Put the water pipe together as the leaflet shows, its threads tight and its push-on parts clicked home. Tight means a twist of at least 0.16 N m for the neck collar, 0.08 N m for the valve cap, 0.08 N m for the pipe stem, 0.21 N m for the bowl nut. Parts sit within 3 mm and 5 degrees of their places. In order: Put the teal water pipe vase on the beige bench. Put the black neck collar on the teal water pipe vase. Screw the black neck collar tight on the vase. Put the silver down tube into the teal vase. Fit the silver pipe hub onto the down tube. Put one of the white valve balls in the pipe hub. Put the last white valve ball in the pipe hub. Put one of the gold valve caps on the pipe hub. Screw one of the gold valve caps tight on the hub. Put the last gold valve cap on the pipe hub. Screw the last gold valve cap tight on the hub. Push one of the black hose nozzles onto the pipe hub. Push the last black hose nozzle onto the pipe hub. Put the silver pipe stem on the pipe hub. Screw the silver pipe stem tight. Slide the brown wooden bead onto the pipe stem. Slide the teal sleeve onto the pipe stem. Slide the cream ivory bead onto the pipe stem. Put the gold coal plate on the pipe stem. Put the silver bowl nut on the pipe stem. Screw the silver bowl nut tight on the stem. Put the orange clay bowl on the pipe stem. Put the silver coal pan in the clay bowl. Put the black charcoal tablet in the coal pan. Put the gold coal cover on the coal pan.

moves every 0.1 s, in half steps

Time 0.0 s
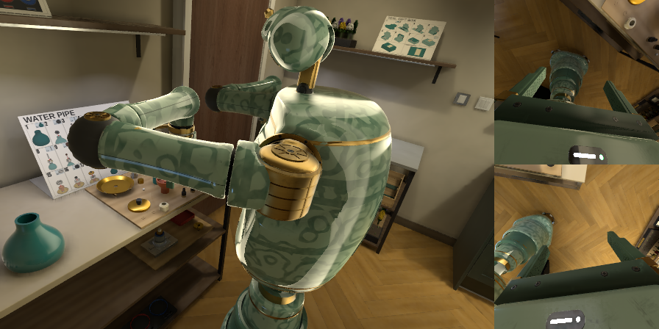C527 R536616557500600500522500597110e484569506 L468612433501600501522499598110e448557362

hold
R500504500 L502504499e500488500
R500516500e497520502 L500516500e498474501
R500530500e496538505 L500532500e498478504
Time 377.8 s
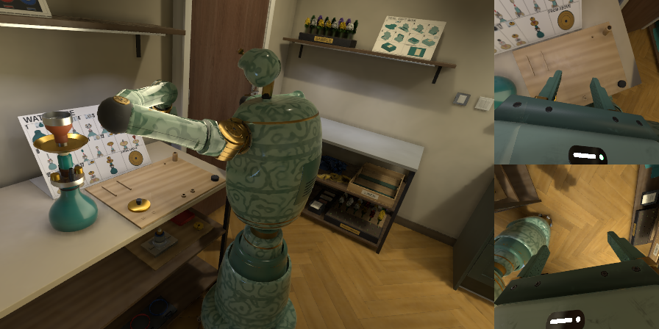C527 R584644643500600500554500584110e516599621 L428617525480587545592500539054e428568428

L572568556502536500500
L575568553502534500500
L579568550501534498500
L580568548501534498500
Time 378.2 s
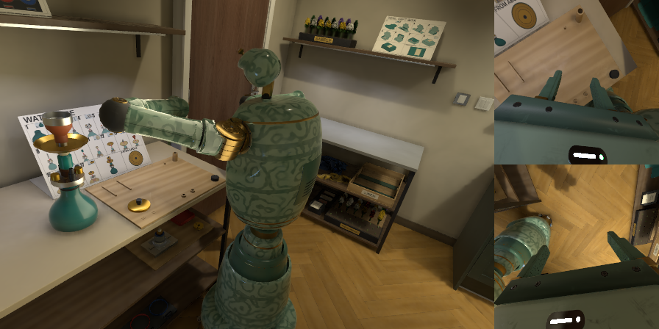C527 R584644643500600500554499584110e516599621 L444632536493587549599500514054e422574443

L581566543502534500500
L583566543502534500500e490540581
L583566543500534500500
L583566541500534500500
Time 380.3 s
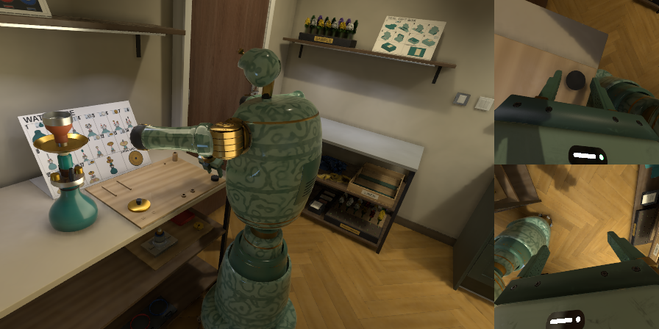C527 R584644643500600500554500584110e516599621 L485675558523587544589500454054e425605483

L500508498
L502510500
L502510500
L500508498
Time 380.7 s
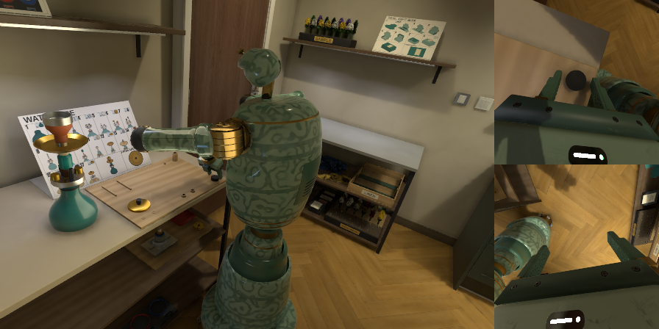C527 R584644643500600500554500584110e516599621 L486677558523587544589500454054e426607483

L500508498
L500508500
L500506500
hold
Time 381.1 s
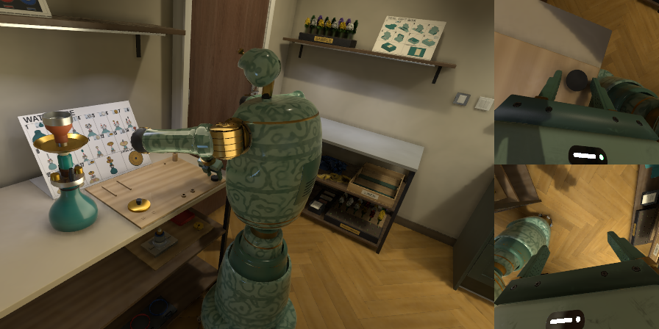C527 R584644643500600500554500584110e516599621 L485679558523587544589500454054e426608483

hold
L502500500500500500460
L502500500500500500460
L500500500500500500460
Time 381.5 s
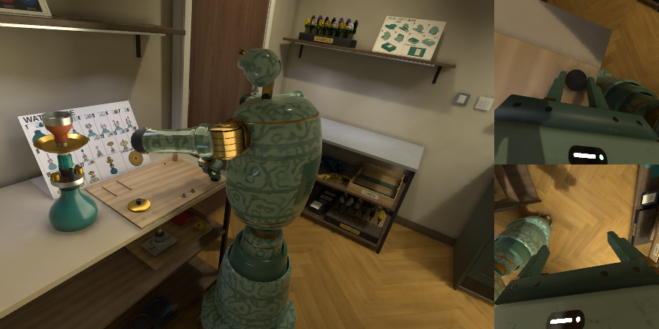C527 R584644643500600500554500584110e516599621 L485679558523587544589500454039e426609483

L500498498500500500490
L500498498500500500490
L502500500500500500490
hold
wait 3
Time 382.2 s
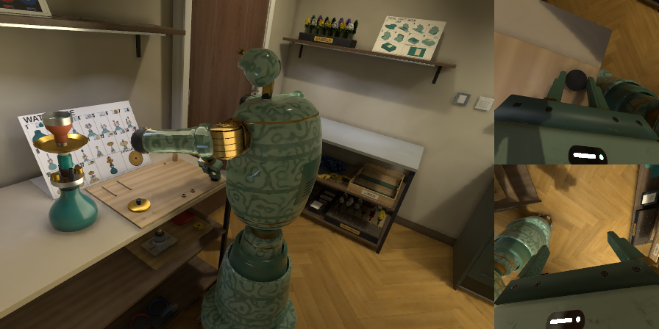C527 R584644643500600500554500584110e516599621 L485679558523587544589500454039e426609483

L498478499500498500500
L493458498500494500500
L475446490500486500500
L455440478500478500500
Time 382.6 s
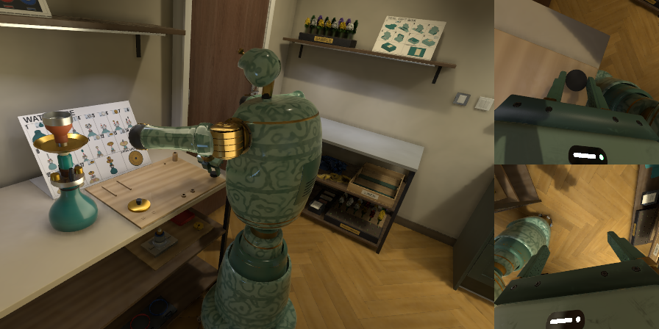C527 R584644643500600500554500584110e516599621 L483671557521587546591500459039e424603480

L436436469500472500500
L427434465500470500500
L424432462500470500500
L424432462500470500500e492436430
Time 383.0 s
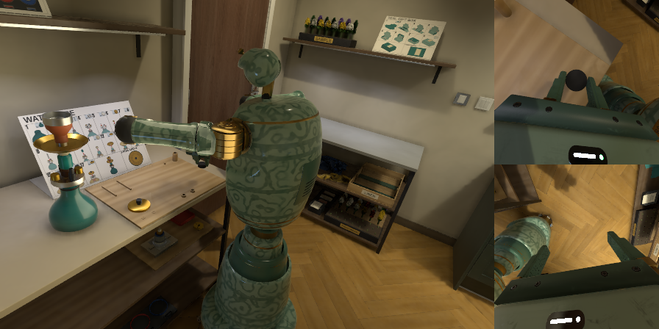C527 R584644643500600500554500584110e516599621 L467657549510586549598500480039e419592465

L422432462498468500500e496438427
L422432462498468500500e502446425
L420432461500468500500
L422432460500470500500
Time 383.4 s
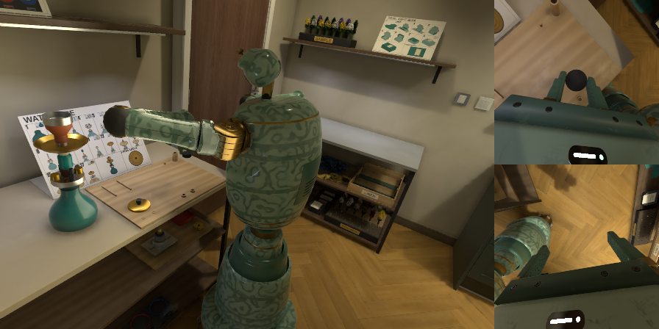C527 R584644643500600500554500584110e516599621 L450642541499586550600500504039e420580449

L424430460498470500500
L425430457498468500500
L426430453500468500500
L428430450500470500500
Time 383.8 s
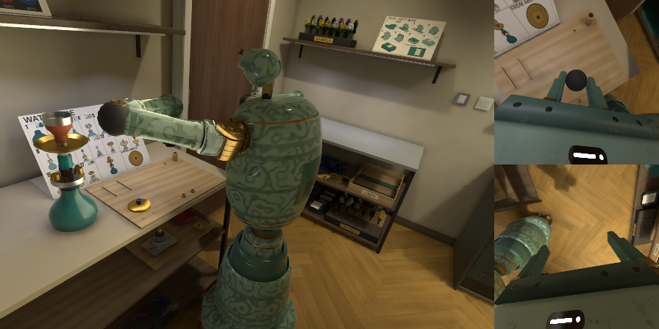C527 R584644643500600500554500584110e516599621 L434626531487586549596499527039e424573433

L428430446498468500500
L432430445498468500500
L436430442500468500500
L437430440500470500500
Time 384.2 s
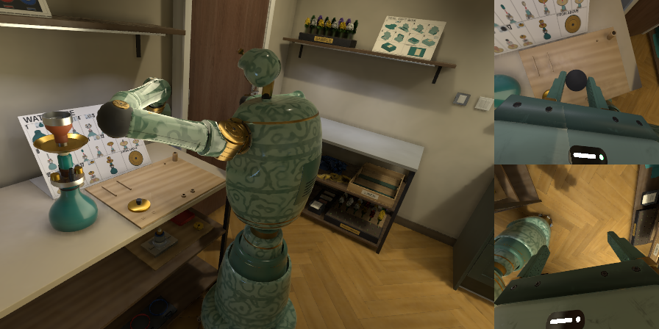C527 R584644643500600500554500584110e516599621 L419611519477586545588499548039e430569422

L437430438498468500500
L438430435498468500500
L439430437498468500500e521482476
L439430437498468500500e518480483
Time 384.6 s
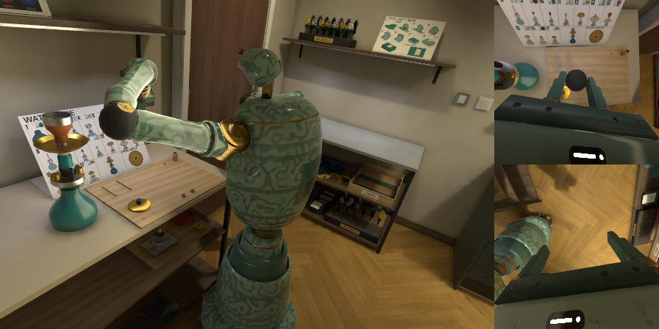C527 R584644643500600500554500584110e516599621 L406596505467587538574499567039e435567415

L438430435498468500500e515482488
L438434433499468502500
L434442428500468502500
L433450422500468500500
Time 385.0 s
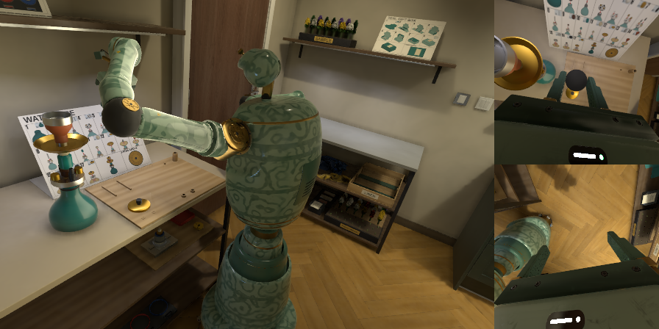C527 R584644643500600500554500584110e516599621 L392582490459587529556499583039e438564412

L430464419498468500500
L429478417498468500500
L431488414499468502500
L436496417499468502500
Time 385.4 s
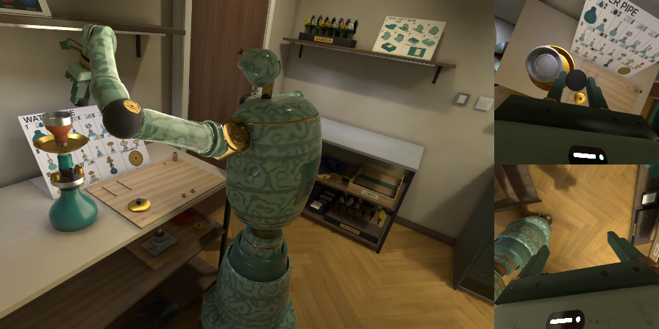C527 R584644643500600500554500584110e516599621 L377576472454587519536499593039e439565411

L445504431498470500500
L458508447498474500500
L476516469499486502500
L490520486500494502500
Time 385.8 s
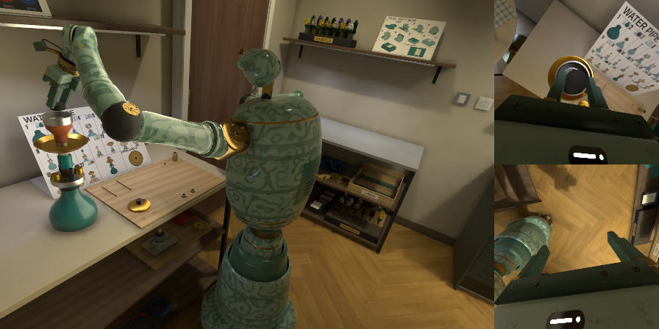C527 R584644643500600500554500584110e516599621 L368578461451587510519499598039e439567410

L499512494
L500504498
hold
hold
